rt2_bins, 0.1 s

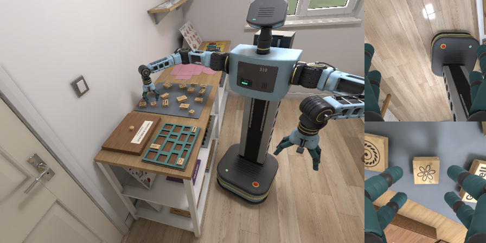R 283 -660 69, 0 0 -100, -78 62 0, 49, tips 18 -33 131, 19 33 131, -19 33 131, -19 -32 131. L 431 285 181, 0 0 -100, 0 -100 0, 112, tips 19 66 131, 19 -66 131, -19 -66 131, -19 66 131. Base. Camera 1006 268 777, -57 -52 -64, -60 79 -12

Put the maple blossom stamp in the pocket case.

0 128 128 128 128 128 128 142 128 128 128 128 128 128 128 128 128 128 128 128 128 128 128 128 128 128 0 128 128 128 128 128 128 128 128 128 128 128 128 128 128 128
